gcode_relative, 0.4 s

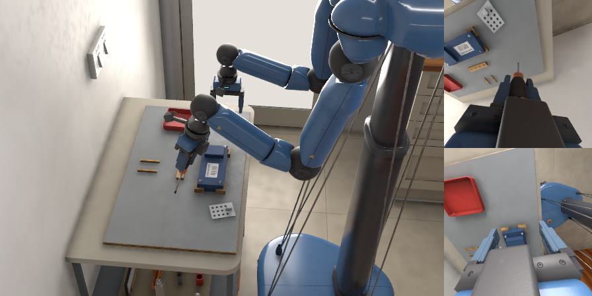R 376 -265 164, 0 0 -100, -100 9 0, 86. L 498 133 269, 27 -4 -96, 56 82 12, 33. Base. Camera 376 1392 1468, 1 -74 -67, -100 -1 0

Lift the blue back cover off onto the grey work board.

T1 G91 G1 X27.6 Y79.9 Z26.3
T2 G91 G1 X21.3 Y86.6 Z29.0 A-5.3 B-7.7 C18.1 S0.0
